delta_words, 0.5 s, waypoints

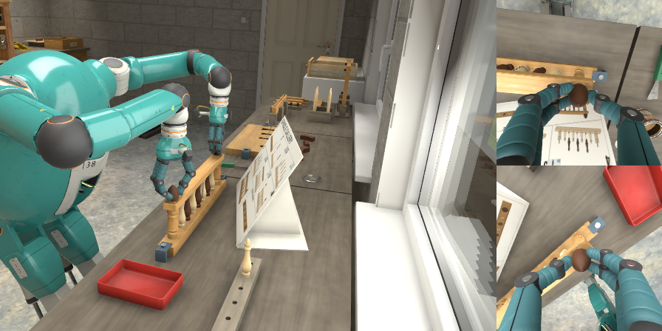R -162 437 972, 0 100 0, -78 -1 -62, 18, tips 0 -17 144, 12 18 146, -12 18 146. L -78 439 1341, 0 100 0, 18 0 98, 18, tips 0 19 144, 12 -16 145, -12 -17 145. Base. Camera 594, 2 35 94, 100 -6 0

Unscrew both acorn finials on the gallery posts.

R up 4 cw 3 open 5t500497500i500503501m500503500 L left 1 up 1 near 1 cw 2 open 5t500504500i500496500m500496500
